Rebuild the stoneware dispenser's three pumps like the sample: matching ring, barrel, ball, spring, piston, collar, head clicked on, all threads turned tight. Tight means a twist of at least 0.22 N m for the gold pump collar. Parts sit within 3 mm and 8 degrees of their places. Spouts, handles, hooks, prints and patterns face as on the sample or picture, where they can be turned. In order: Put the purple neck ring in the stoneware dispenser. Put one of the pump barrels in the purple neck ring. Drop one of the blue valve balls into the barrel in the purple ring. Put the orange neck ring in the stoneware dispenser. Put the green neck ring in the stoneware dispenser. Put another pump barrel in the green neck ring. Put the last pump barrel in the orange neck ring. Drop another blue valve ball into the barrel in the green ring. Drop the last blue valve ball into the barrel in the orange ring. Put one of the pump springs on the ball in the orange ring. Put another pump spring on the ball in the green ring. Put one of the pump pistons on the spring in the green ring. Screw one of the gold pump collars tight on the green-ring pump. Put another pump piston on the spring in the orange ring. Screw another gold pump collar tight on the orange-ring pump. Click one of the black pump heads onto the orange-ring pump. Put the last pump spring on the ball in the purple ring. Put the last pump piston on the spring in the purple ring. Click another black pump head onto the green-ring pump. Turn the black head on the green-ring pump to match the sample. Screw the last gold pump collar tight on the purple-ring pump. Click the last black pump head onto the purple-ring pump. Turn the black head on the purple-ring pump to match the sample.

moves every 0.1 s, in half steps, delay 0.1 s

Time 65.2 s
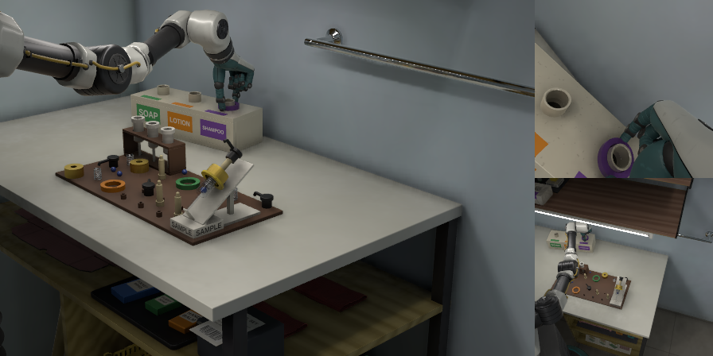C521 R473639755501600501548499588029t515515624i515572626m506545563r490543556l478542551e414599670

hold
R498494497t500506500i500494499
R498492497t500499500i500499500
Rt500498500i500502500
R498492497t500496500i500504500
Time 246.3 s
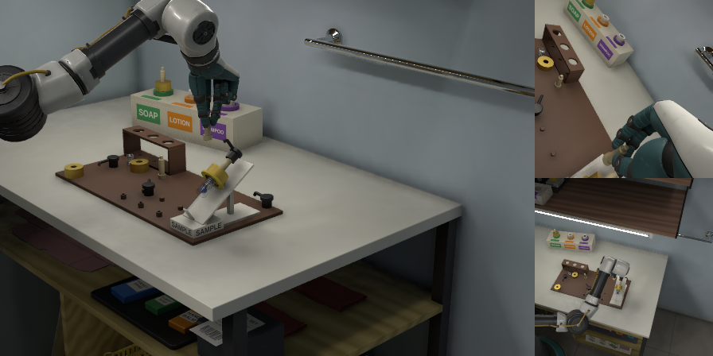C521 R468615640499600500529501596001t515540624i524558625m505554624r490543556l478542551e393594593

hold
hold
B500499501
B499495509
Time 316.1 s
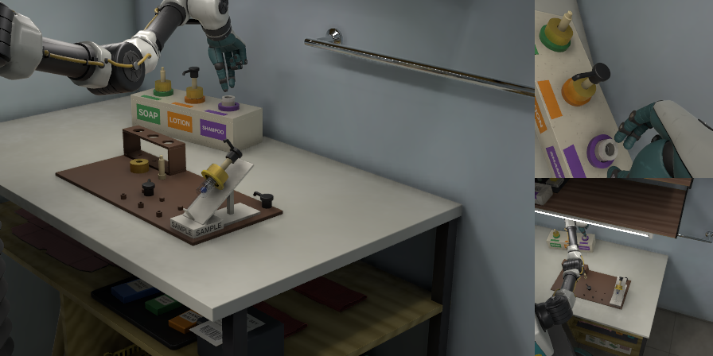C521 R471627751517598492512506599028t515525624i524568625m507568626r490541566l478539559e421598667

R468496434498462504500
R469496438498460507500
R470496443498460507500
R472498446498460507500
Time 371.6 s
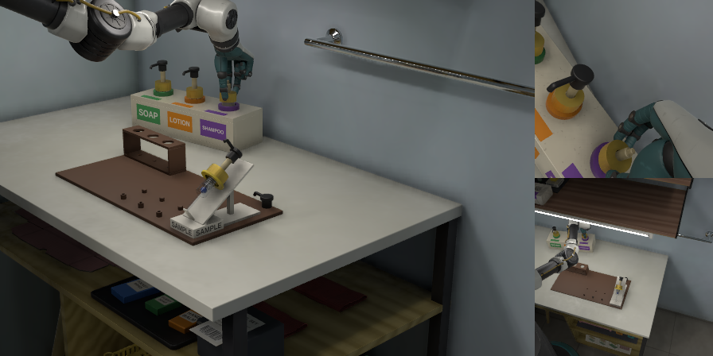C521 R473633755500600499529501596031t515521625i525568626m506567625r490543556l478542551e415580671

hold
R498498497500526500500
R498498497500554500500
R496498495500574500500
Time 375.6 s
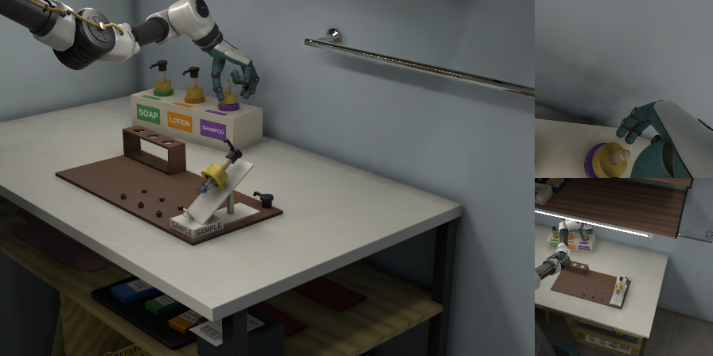C521 R475634755500600500591500540046t511515624i524576625m507576625r490540566l478539559e405586678

R492496523t507504500
R487494510500498500500t505505500
R470496493t503506500
R467496475t499502500
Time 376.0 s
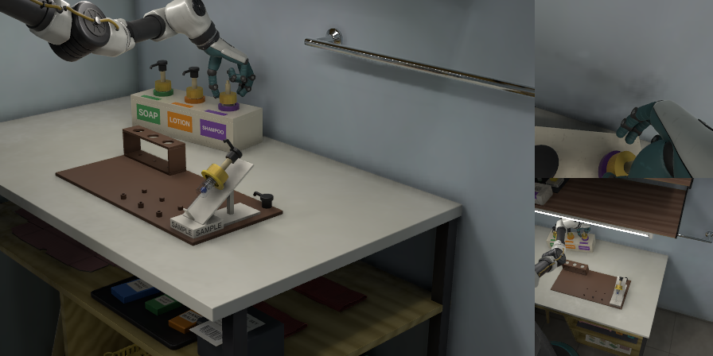C521 R473634759500600500591500541044t519517624i524576625m507576625r490540566l478539559e402583683

R485496463t497500500
R504494462t496499500
R513496460500498500500m499496499
R509496461m499495499
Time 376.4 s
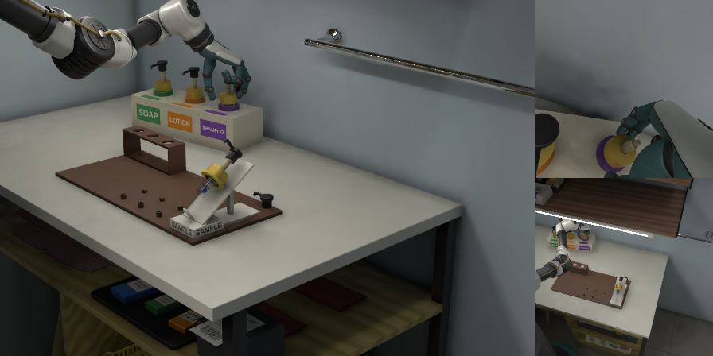C521 R470634754501600500591499542045t516518624i524577625m507580626r490540566l478539559e405589674

R502496459
R490496463i498495500m500499500
R481496467i498493500m500501500
R490496480500498500500i498491500
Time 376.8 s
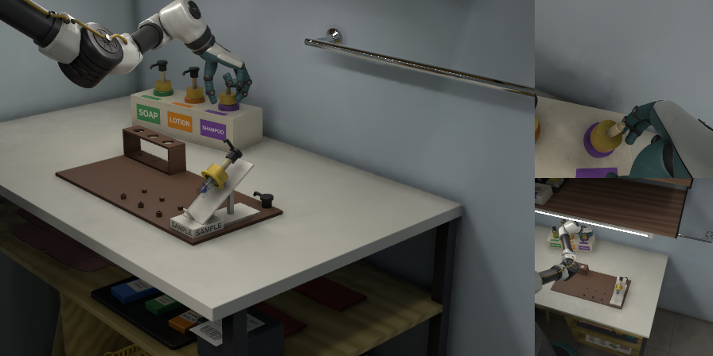C521 R471634746501600500591499542045t515518624i524582625m506575625r490540566l478539559e411591664

R516498495i499491500
R542496513i500493500
R553496528i501499500
R551496535500498500500i501503500
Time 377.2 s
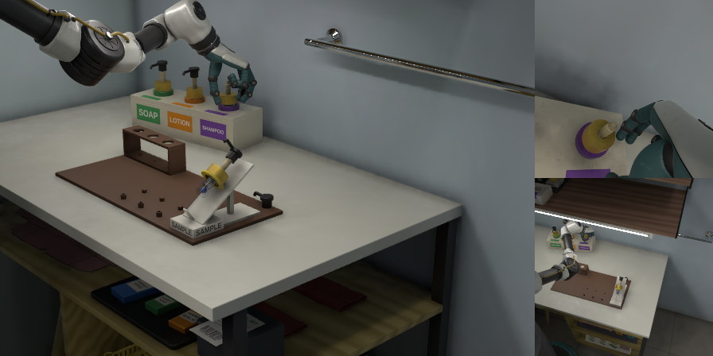C521 R476634747500600500590499543041t515518624i523572625m506576625r490540566l478539559e412589664

R531498532
R509496523i500503500
R486496511
R471494501502498499500
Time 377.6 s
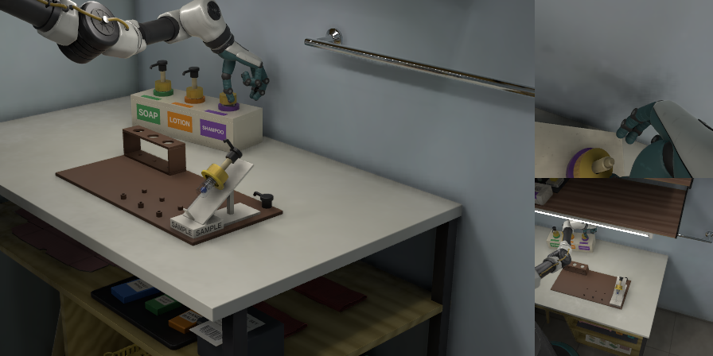C521 R481634753500600500590500544044t513517624i523576625m506576625r490540566l478539559e407583678

R464496505t504500500
R462496513
R472494513500500500500t506499500
R484494509
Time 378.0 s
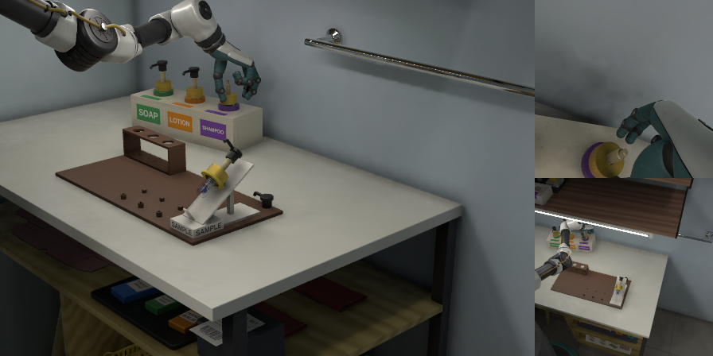C521 R477634753500600500589500545045t511517624i523576625m506576625r490540566l478539559e406586676

Rt506502500
Rt505503500
hold
Rt504504500
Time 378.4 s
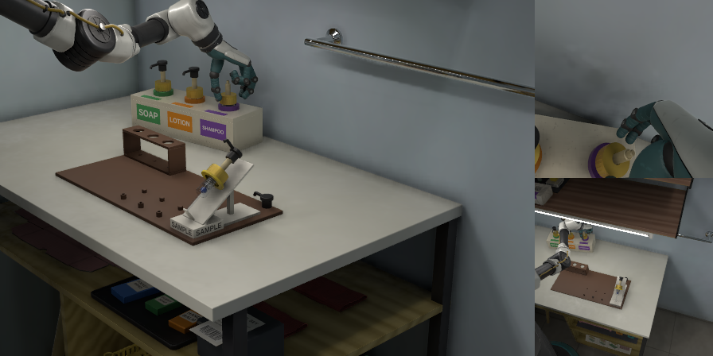C521 R475634755500600500589500545047t515514624i523576625m506576625r490540566l478539559e406586677

Rt503505500
R495494504t503506500
R492494513
R491496522t502506500
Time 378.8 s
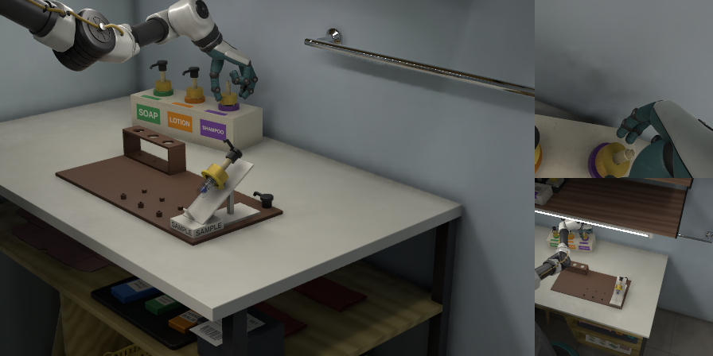C521 R475634755500600500589500545046t516515624i523576625m506576625r490540566l478539559e405586677

R492496523500498500500t502507500
R487496512t502508500
R472494493
R469496475t500506499
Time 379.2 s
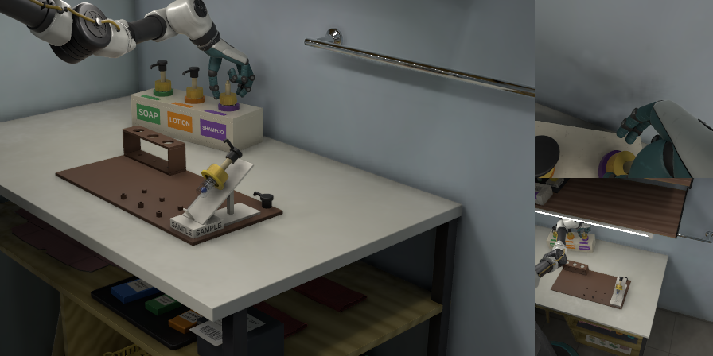C521 R473634759500600500589500546044t517517625i523576625m506576625r490540566l478539559e403584682

R484496465500498500500t498499500
R505494464t497496500
R514496462
R511496462500500500500t499497500m499495500
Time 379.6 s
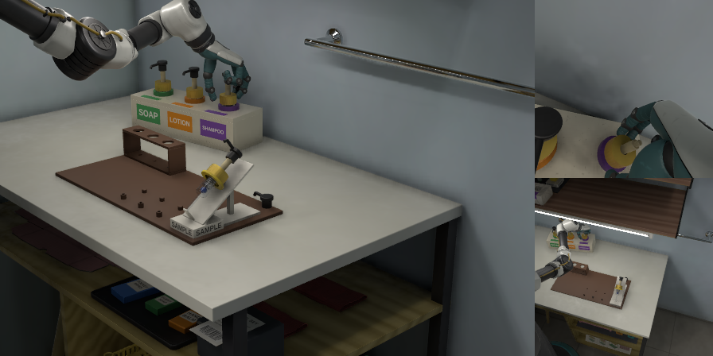C521 R470634754500600500588500547043t516520625i524578626m507580625r490540566l478539559e406589672

R503496460i500497500
R494496462i499495500m500499501
R482498466500498500500i499493499m500501500
R488498477i499492499
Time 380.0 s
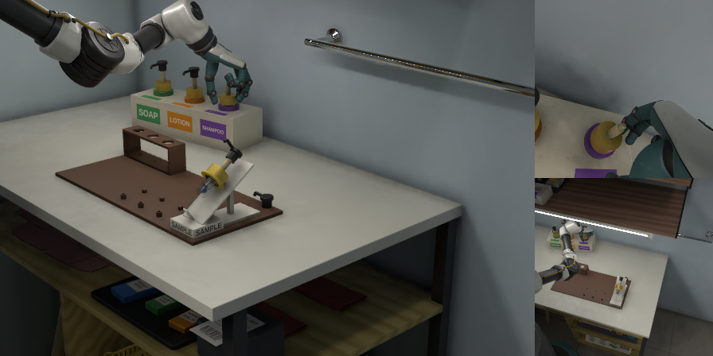C521 R472634747501600500588499547045t515518625i524581626m506576626r490540566l478539559e411590663

R514496495i500491499
R538496514i500493499
R551496529i500498500
R549498536500498500500i500502501
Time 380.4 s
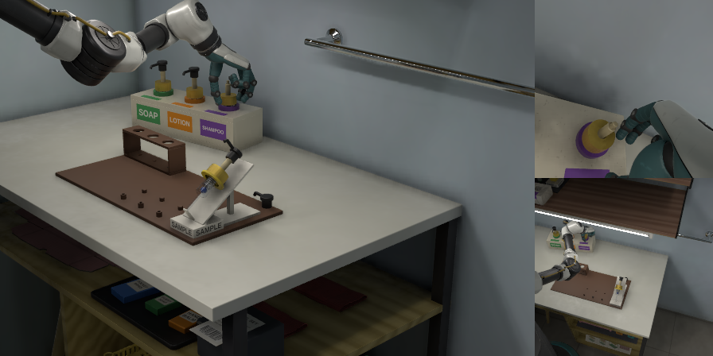C521 R476634747500600500588500548042t515518625i523572625m506577625r490540566l478539559e413589663

R532496533i500504501
R509496526
R487496512
R471494501502498499500
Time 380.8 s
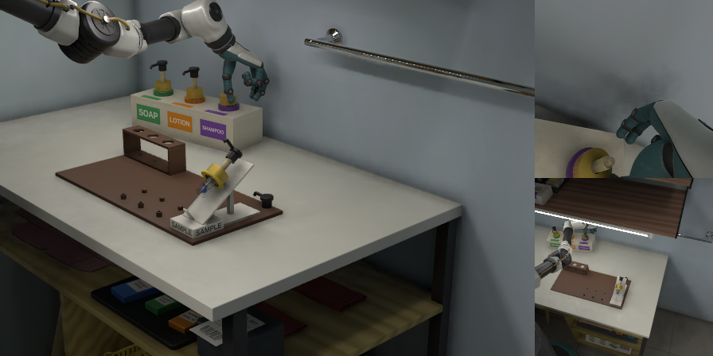C521 R481635753500600500587500548045t513516624i523576626m506577625r490540566l478539559e408583678

R464496502
R463496510500498500500t505499500
R468496521t506499500
R475494526
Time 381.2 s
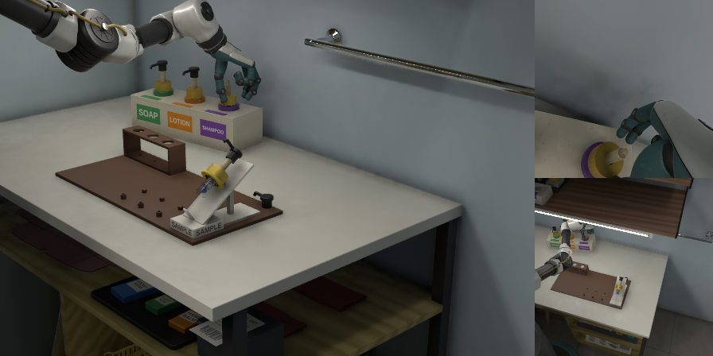C521 R477635753500600500587500550044t511517624i523576626m506577625r490540566l478539559e407586675

R485494526t507503500
R493494520
R482496503500498500500t504505500
R468496484t501505500
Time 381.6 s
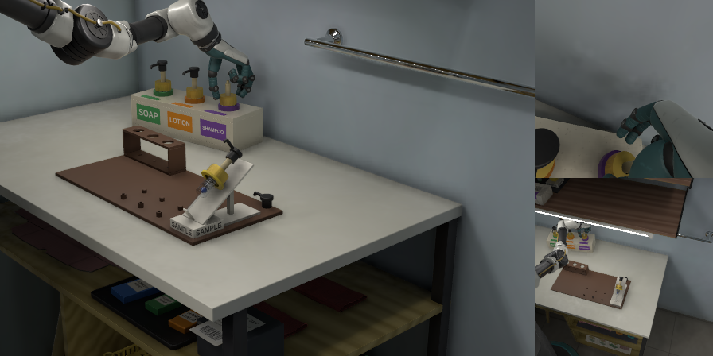C521 R473634759500600500587500550045t518516624i523576626m506577625r490540566l478539559e404584681

R473496467500498500500t498501500
R494494462t497499500
R511496462
R515496464500500500500t498499500m500495499
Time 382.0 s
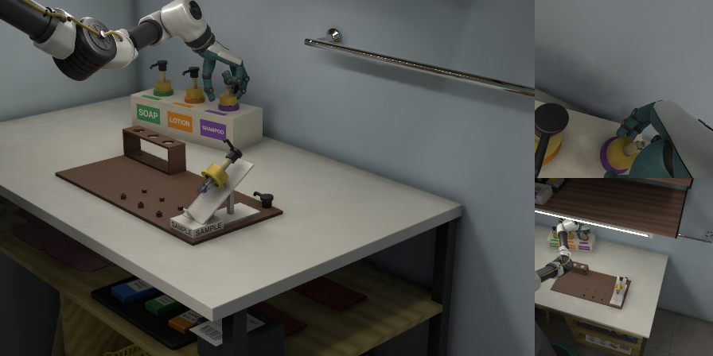C521 R470634754500600500586500551046t516518624i524578626m507580626r490540566l478539559e407589672

R510496463m500495499
R503496460500498500500i499495499m500498500
R493498463i499494499
R483498467i499492499m500501500
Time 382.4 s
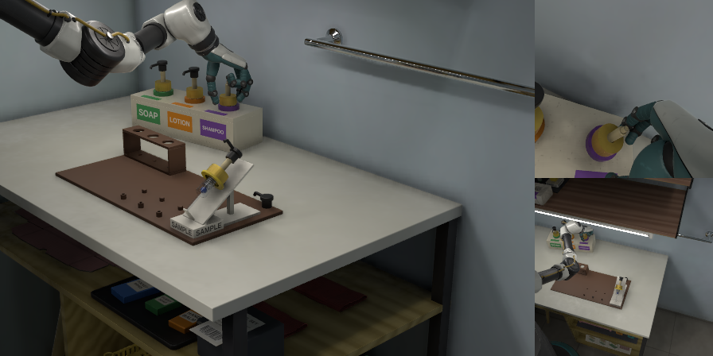C521 R472634748501600500585499552046t515518624i524582626m506575625r490540566l478539559e412590664

R498498484i500490499
R524496502i500492499
R542496523i500494499
R548496534500498500500i500501500
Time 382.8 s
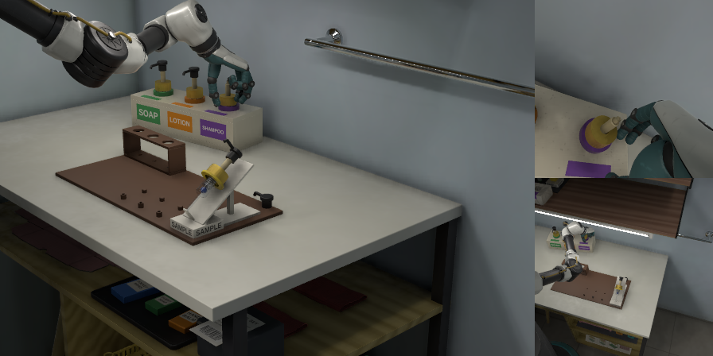C521 R475635745500600500585500552042t515518624i523573625m506576625r490540566l478539559e414589660

R540498540i500503501
R524496532i500504501
R501496522499498498500
R482494506
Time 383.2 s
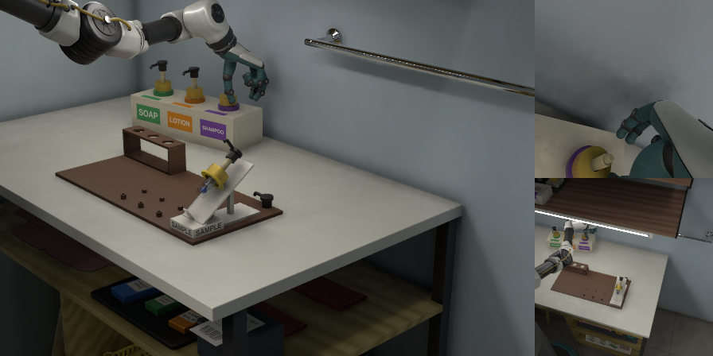C521 R482635752500600500585500553043t515518624i523575625m506576625r490540566l478539559e408583677

R469494498502498499500
R461496501t504500500
R463496510t505498500
R471496511t507498501
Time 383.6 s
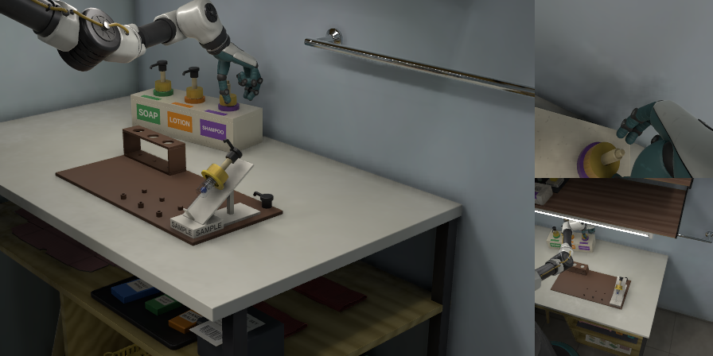C521 R477635753500600500584500554043t511517624i523576625m506576625r490540566l478539559e408585675

Rt507501501
Rt507502500
Rt504503500
hold
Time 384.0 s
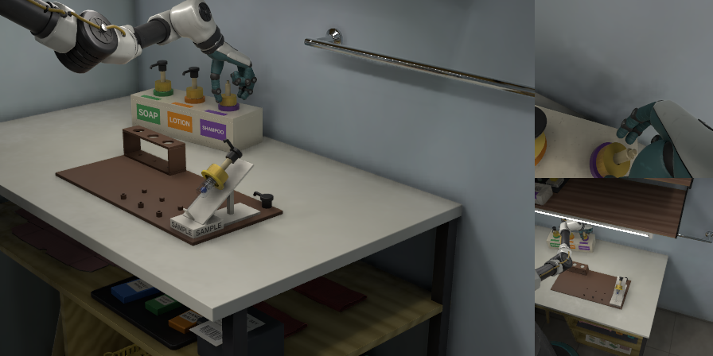C521 R475635755500600500584500554046t516515625i523576625m506576625r490540566l478539559e407586675

R495494504t502504500
R491494514500498500500t501505500
R486496511
R485496493t501507499
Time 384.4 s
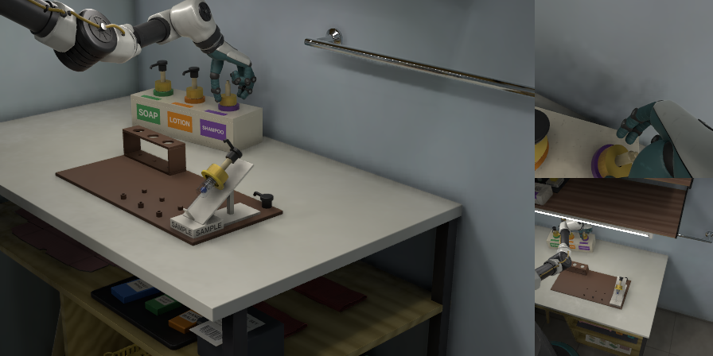C521 R474635756500600500584500555047t515514625i523576625m506576625r490540566l478539559e406586676

R489496481500484500500t502507499
R495496484500460500500
R498494491500436500500t499500500
R499494496500424500500t498497500
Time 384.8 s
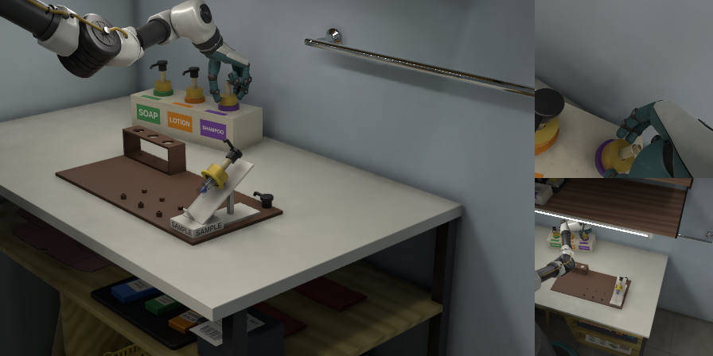C521 R472635755500600500573500568040t517521624i523576625m506576625r490540566l478539559e409588671

R498494497500422500500
R496496498501430502500
R496494498503442500500
R496494498502466499500
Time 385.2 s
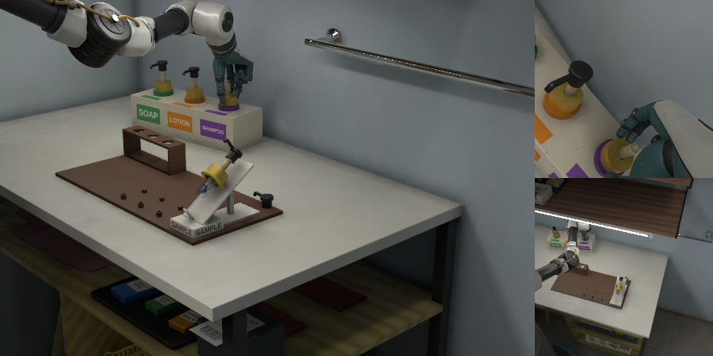C521 R473635755500600500531500595043t516518624i523576625m506576625r490540566l478539559e414582669

hold
R495496496500498500500
hold
hold
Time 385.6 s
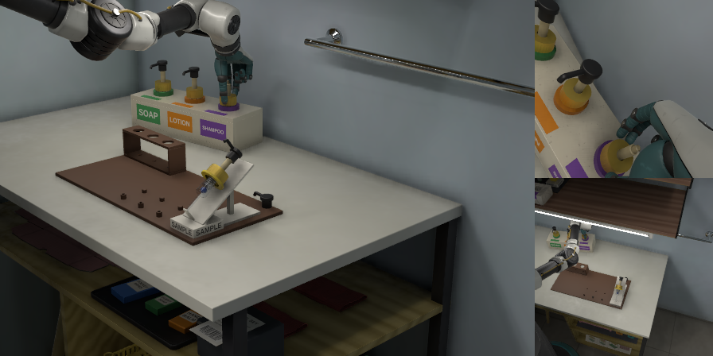C521 R473635755500600500521500598043t516518624i523576625m506576625r490540566l478539559e415579671

hold
hold
hold
R495494496
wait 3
R496498495t499509500i500491500m500491500
R496500495t499512500i500488500m500488500
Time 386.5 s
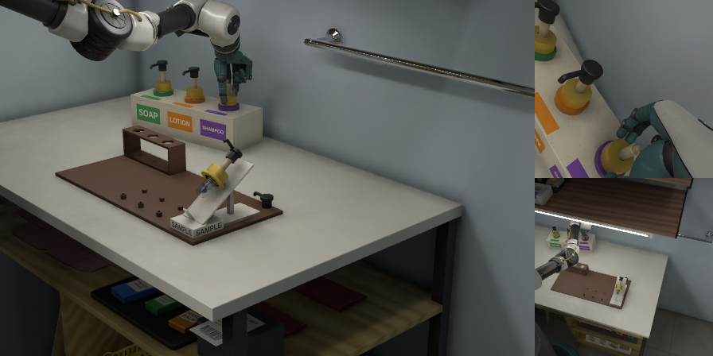C521 R472635755500600500522500598043t516518624i523576625m506576625r490540566l478539559e415579671

Rt500503500i500499500m500499500
R496498495500502500500t501513497i499496498m500496498r500501498l501500499
R496498495500512500500t503526492i499490496m499490495r500500497l501500497
R496496498500522500500t503533488i498484495m499484494
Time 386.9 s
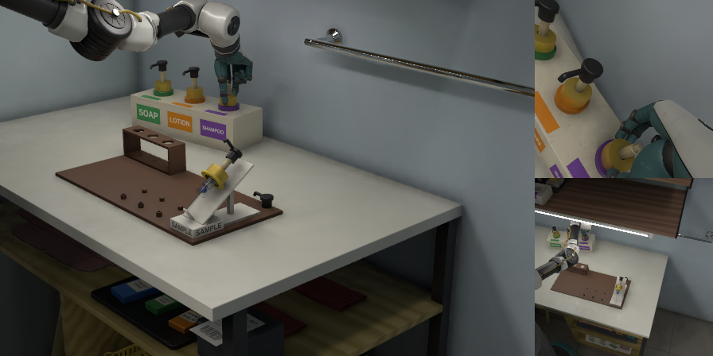C521 R472635754500600500523500597032t515524624i523571625m506572625r490540565l479539559e415579671

R496496498500532500500r500500497
R498494497500536500500t504533488i498483496m500483494r500500497l501500498
R498494497500542500500t505532488l501501498
R499496498500544500500t507532488r500500497l500501498
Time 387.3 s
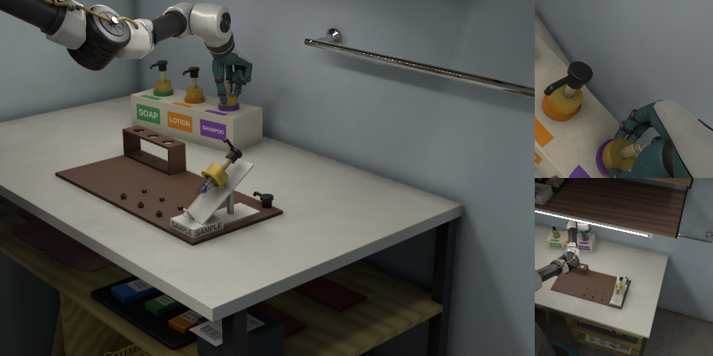C521 R472635754500600500543500590030t512525624i524570625m506571625r490540561l479539555e414583668

R498496497499548498500l500500498
R499496496499550498500
R499496496500552500500t511533488m498482494r500501497l500501498
R499496496500550500500
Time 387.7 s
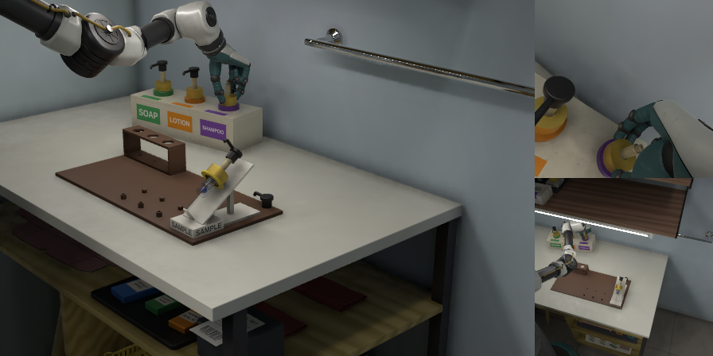C521 R472635755500600500569500572029t508525623i526569625m507571625r490540559l479540553e411587668

R499494496500540500500t516533487
R499494496499528498500
R498494494499522498500t519533487i496484495r499501499l500501499
R498494497500494500500
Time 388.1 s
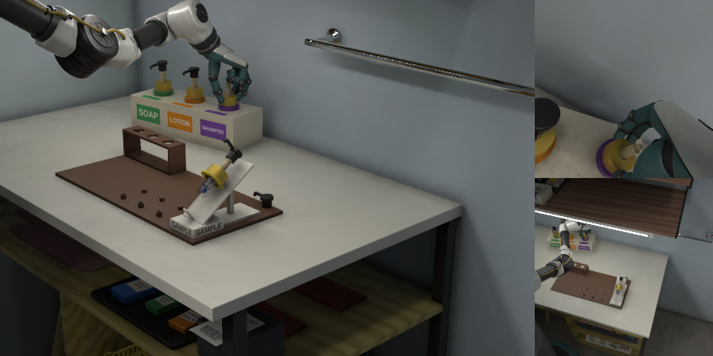C521 R472635755500600500584500555028t506526623i526568625m506570625r490541557l479541552e407588672

hold
Rt521533487r500502499
hold
hold
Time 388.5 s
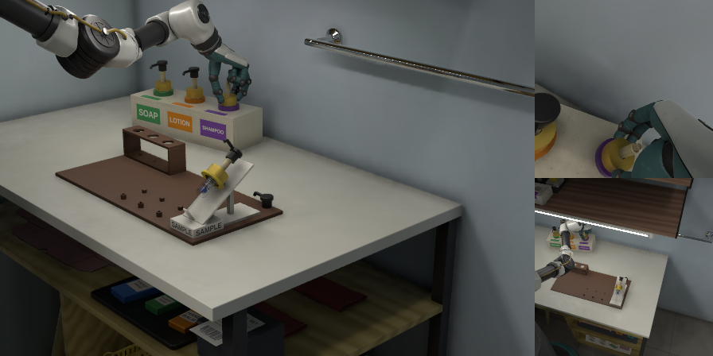C521 R472635755500600500581500559029t509525623i526569625m506570625r490543556l478542551e408588671

Rt512520495i497490498m500491497r500499500
R496494498t501502500i500499500m500499500
Rt500498500i500502500m500502500
R496494498t500496500i500504500m500504500
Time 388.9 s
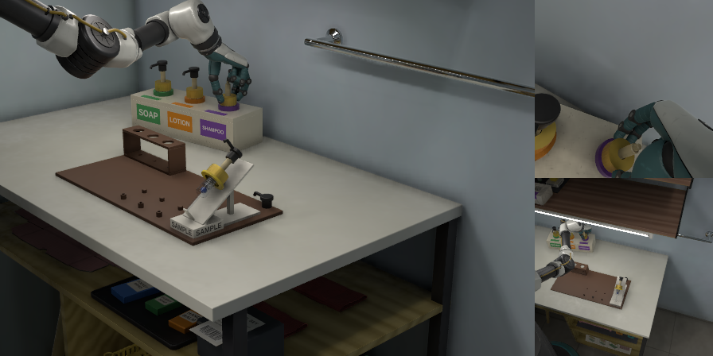C521 R472635755500600500581500559031t508524624i526570625m506571625r490542556l478542551e408588671

R496492498t503491500i500508500m500508500r500499502l500499501
R496490498t506491500i499508500m500507500r500497503l500498504
R498482497t505495501i498503500m500502500r500499506l501497504
R498468497t504500501l501499505
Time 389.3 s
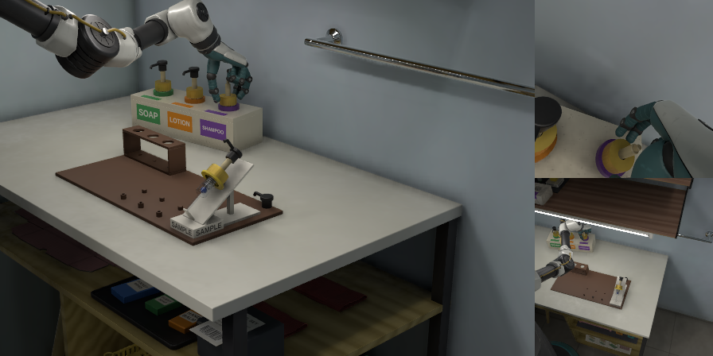C521 R472635755500600500581500558047t512516624i525578625m506579625r490540558l478540553e408588672

R498446497r500500503
R496432495m500499500r500500502l500500503
R493434488500498500500r500500502l500499502
R491450477500494500500r500500502l500500502
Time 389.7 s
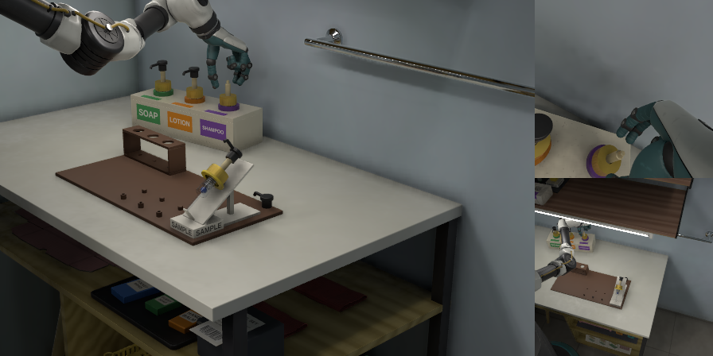C521 R472626755500600500582500558045t514517625i524577625m506577625r490540562l479540557e410586670

R485468466500482500500r500500502
R481480461500468500500r500500502
R481486461498460501500
R481488464498460501500
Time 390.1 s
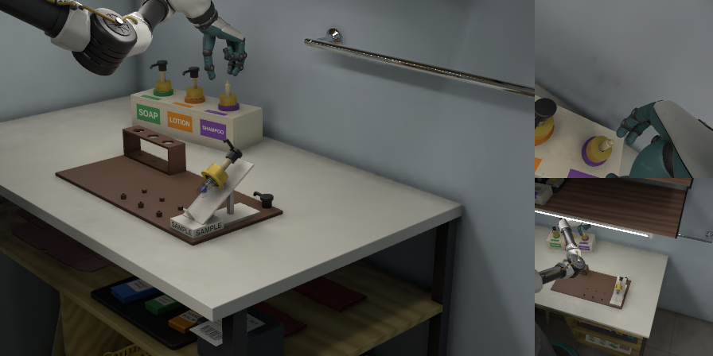C521 R469619749500600500572500569045t514517625i524577625m506577625r490540565l478539559e419583659

R482490466498460501500
R481492467498460501500
R485502476500466503500
R489512486500476503500
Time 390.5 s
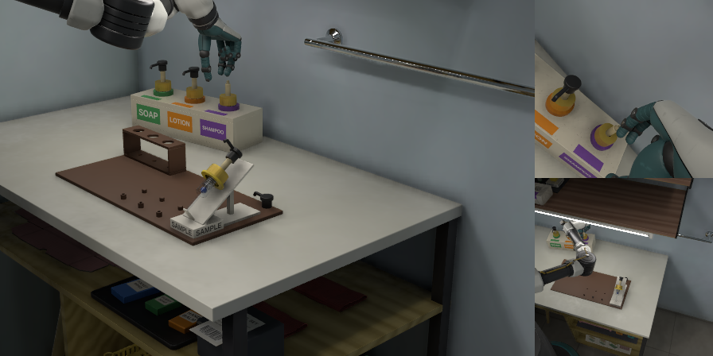C521 R467618743500600499554501584045t514517625i524577625m506577625r490540566l478539559e430569644

R495512494501488502500
R498504497500494500500
hold
hold
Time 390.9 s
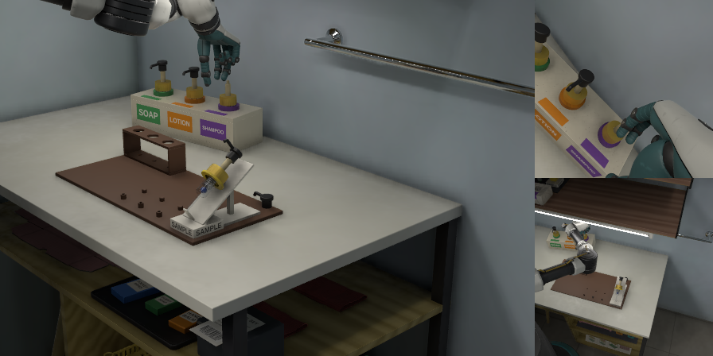C521 R465621741499600499543501590045t514517625i524577625m506577625r490540566l478539559e432563642

hold
hold
hold
R499496498
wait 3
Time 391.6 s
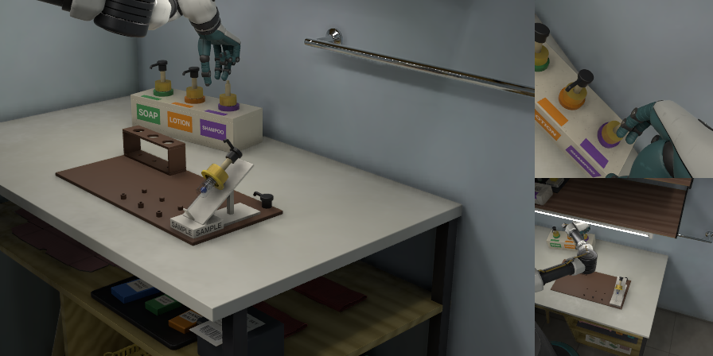C521 R466621741499600499543501590045t514517625i524577625m506577625r490540566l478539559e432563642

B500500499
B500500492
B500500479
B500500462
B500500448
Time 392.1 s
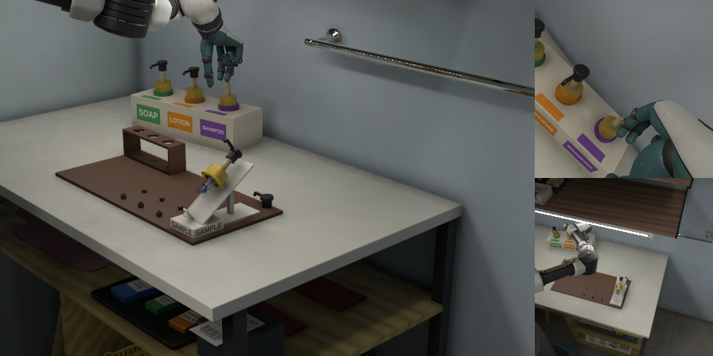C521 R467621739499600499545501590045t514517625i524577625m506577625r490540566l478539559e432564639

B500500437
B500500430
B500500425
B500500425
